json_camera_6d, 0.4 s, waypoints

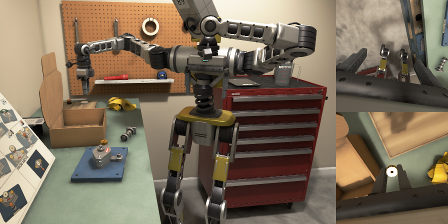R -416 -104 1342, -1 95 31, 1 -31 95, 23. L 123 -63 866, -1 95 31, -93 -13 36, 110. Base. Camera 472, 1 -95 -31
{"right": {"position": [-0.416, -0.104, 1.342], "rotation": [-1.000, -0.013, 0.004, 0.008, -0.312, 0.950], "gripper": 0.023}, "left": {"position": [0.123, -0.063, 0.866], "rotation": [-0.376, 0.282, -0.883, -0.926, -0.125, 0.355], "gripper": 0.110}, "base": [0.000, 0.000, 0.000]}

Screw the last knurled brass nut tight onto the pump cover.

{"right": {"position": [-0.364, -0.049, 1.210], "rotation": [-0.961, 0.078, -0.267, -0.278, -0.300, 0.913], "gripper": 0.018}, "left": {"position": [0.123, -0.064, 0.866], "rotation": [-0.376, 0.282, -0.883, -0.926, -0.126, 0.355], "gripper": 0.110}, "base": [0.000, 0.000, 0.000]}
